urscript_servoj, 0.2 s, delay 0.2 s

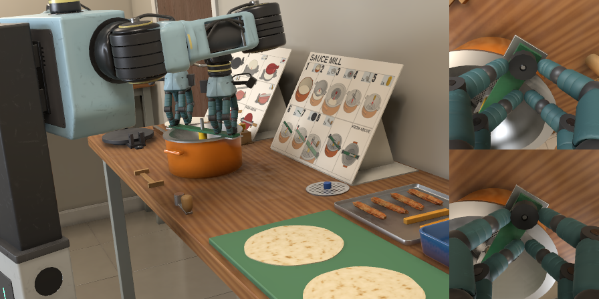R joints 94 8 -99 83 -86 82 38, 455 39 127, 1 0 -100, -80 -60 0, 24, tips 18 -20 131, 19 21 132, -19 8 131, -19 -8 131. L joints 107 55 -115 109 -84 76 88, 455 231 126, 0 0 -100, 80 60 0, 26, tips 18 20 131, 19 -22 131, -19 -8 131, -19 8 131. Torso joints 768. Base. Camera -517 -1231 490, 59 77 -25, 78 -62 -8
servoj([1.6331, 0.1368, -1.7298, 1.4552, -1.4999, 1.4261, 0.6710]) # right
rq_move(200) # right
set_thumb([0.018, -0.020, 0.131]) # right
set_index([0.019, 0.021, 0.132]) # right
set_middle([-0.019, 0.008, 0.131]) # right
set_ring([-0.019, -0.008, 0.131]) # right
servoj([1.8645, 0.9531, -2.0082, 1.9009, -1.4698, 1.3313, 1.5369]) # left
rq_move(196) # left
set_thumb([0.018, 0.020, 0.131]) # left
set_index([0.019, -0.022, 0.131]) # left
set_middle([-0.019, -0.008, 0.131]) # left
set_ring([-0.019, 0.008, 0.131]) # left
set_torso([0.768])
set_base([0.000, 0.000, 0.0000])

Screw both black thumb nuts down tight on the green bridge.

servoj([1.6333, 0.1372, -1.7297, 1.4571, -1.5004, 1.4259, 0.6723]) # right
rq_move(248) # right
set_thumb([0.018, 0.013, 0.112]) # right
set_index([0.019, -0.026, 0.098]) # right
set_middle([-0.019, -0.034, 0.094]) # right
set_ring([-0.019, 0.035, 0.094]) # right
servoj([1.8653, 0.9544, -2.0082, 1.9029, -1.4702, 1.3318, 1.5379]) # left
rq_move(247) # left
set_thumb([0.018, -0.016, 0.109]) # left
set_index([0.019, 0.029, 0.093]) # left
set_middle([-0.019, 0.037, 0.088]) # left
set_ring([-0.019, -0.037, 0.088]) # left
set_base([0.000, 0.000, -0.0001])
